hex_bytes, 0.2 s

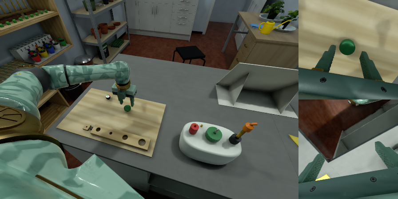R 369 408 -57, 0 100 0, -82 0 57, 110. L -122 524 457, 0 100 0, 97 0 -26, 53. Base. Head 35 47. Camera 597, 0 74 68, 100 0 0

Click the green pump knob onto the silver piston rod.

8008008008008008000007D57E789F80080080084D800800800800800
